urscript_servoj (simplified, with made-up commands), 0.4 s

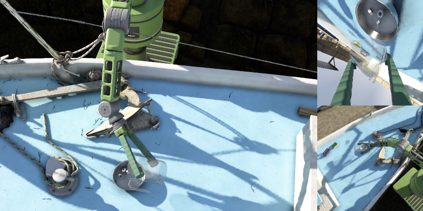R joints -7 76 60 110 42 2, 969 305 140, 61 70 -37, -72 29 -63, 122. Torso joints 112. Camera 1634 431 1747, -53 -8 -85, -22 97 5
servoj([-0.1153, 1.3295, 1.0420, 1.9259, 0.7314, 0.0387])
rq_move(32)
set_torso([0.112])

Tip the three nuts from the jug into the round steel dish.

servoj([-0.1031, 1.3408, 1.0049, 1.8842, 0.7288, 0.2525])
rq_move(73)
